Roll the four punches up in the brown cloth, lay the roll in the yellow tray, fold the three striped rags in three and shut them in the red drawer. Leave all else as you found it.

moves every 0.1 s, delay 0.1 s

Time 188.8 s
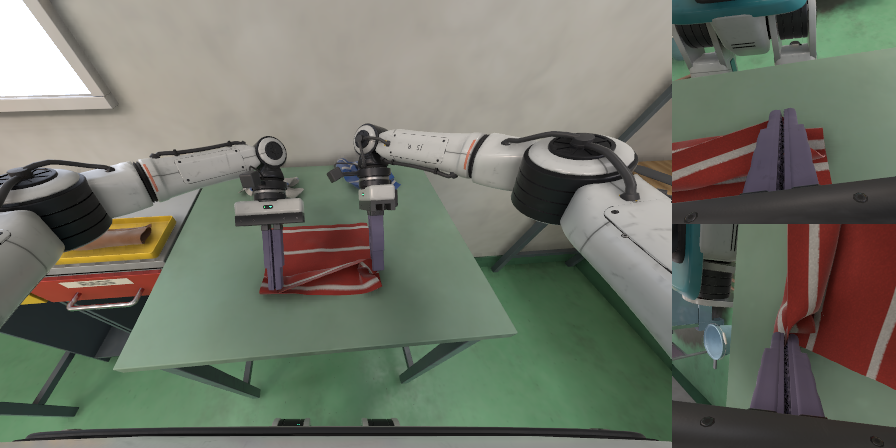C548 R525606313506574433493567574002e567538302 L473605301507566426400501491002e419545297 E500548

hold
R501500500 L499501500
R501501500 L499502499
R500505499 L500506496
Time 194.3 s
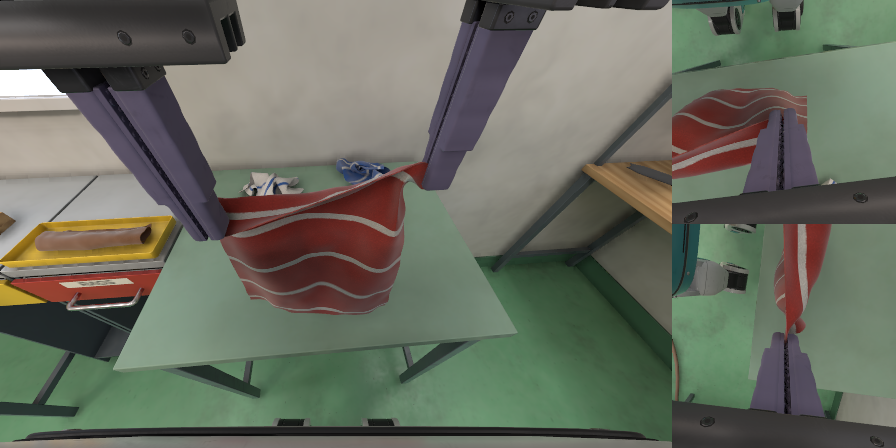C548 R527532294500600500491500600002e597485276 L475536282500600500400500491002e403493277 E500548

hold
hold
hold
hold
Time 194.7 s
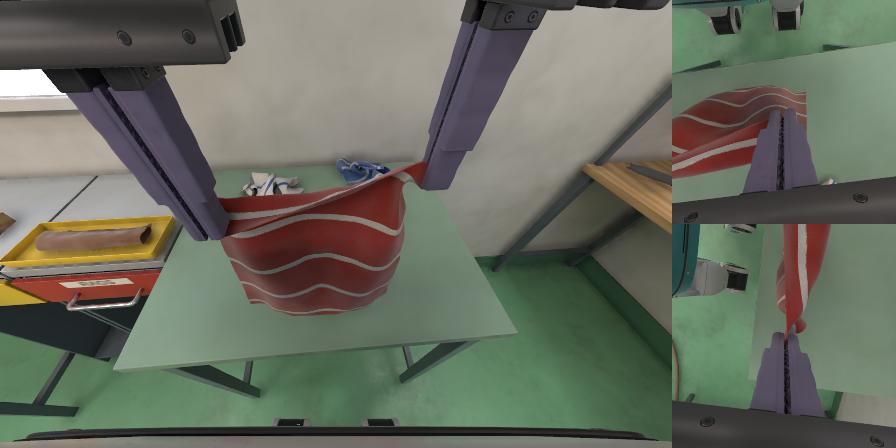C548 R527532294500600500491500600002e597485276 L475536282500600500400500491002e403493277 E500548

hold
hold
hold
hold
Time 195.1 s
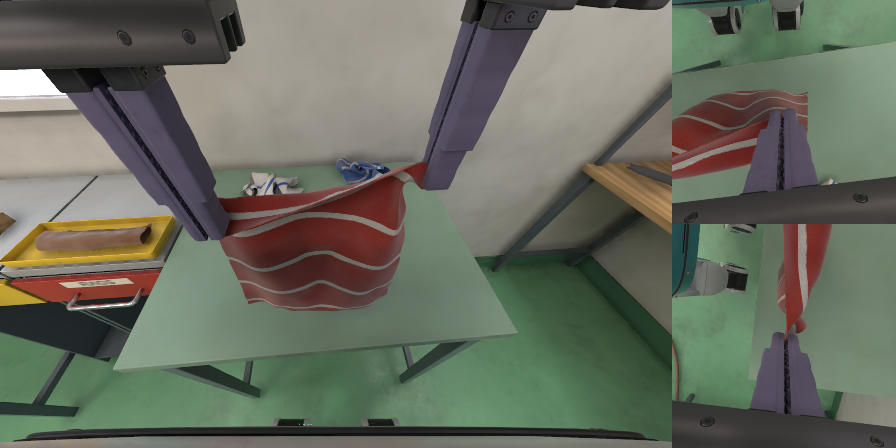C548 R527532294500600500491500600002e597485276 L475536282500600500400500491002e403493277 E500548

hold
hold
hold
hold
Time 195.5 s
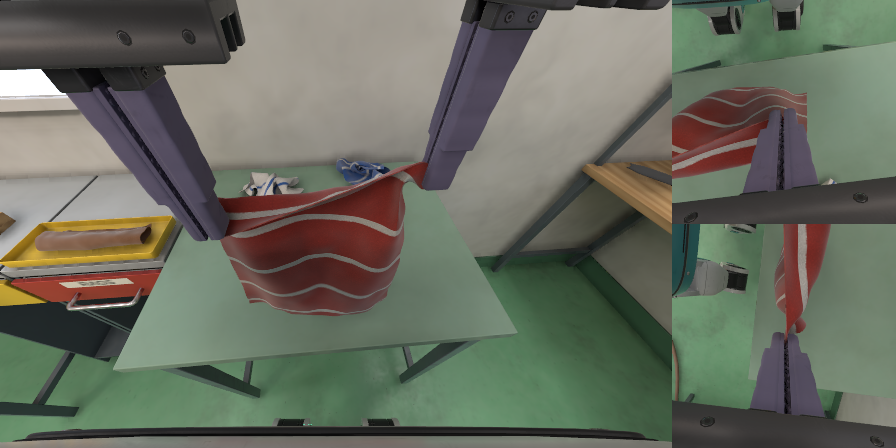C548 R527532294500600500491500600002e597485276 L475536282500600500400500491002e403493277 E500548

hold
hold
hold
hold
